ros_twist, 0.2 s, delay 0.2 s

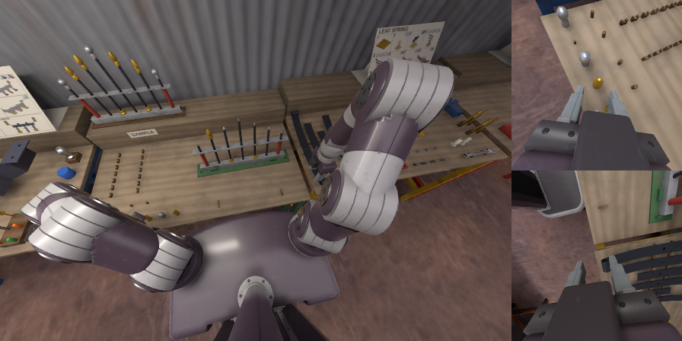R 289 -321 276, -1 0 -100, 100 -2 -1, 46. L 297 520 77, 37 53 -76, 82 -58 0, 47. Base. Camera 6 -12 906, 48 -9 -87, -19 -98 0

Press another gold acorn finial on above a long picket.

right_twist: {linear: {x: 0.000, y: 0.000, z: 0.000}, angular: {x: 0.00, y: 0.00, z: 0.00}}
right_gripper: {position: 0.046}
left_twist: {linear: {x: 0.022, y: 0.023, z: -0.039}, angular: {x: 0.00, y: 0.00, z: 0.00}}
left_gripper: {position: 0.047}
cmd_vel: {linear: {x: 0.000, y: 0.000}, angular: {z: 0.00}}
